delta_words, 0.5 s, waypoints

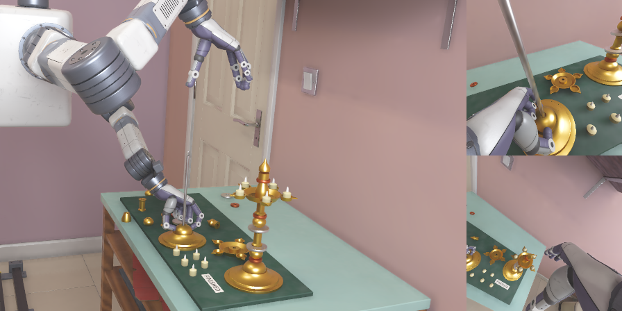R -25 146 1227, 0 100 0, 91 0 41, 96, tips 15 -12 123, 21 106 124, 4 106 125, -13 107 122, -28 104 102. L -90 597 1487, 17 89 -42, -91 -2 -41, 26, tips 16 -19 108, 17 -75 109, 6 -45 63, -10 -43 56, -22 -42 51. Base. Camera 1440, 2 24 97, 100 -8 0

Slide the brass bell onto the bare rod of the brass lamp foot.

R right 0 L right 0 tipaway 0 open 7t499505500i499494502m500501501r500500500l501501501 B500500500
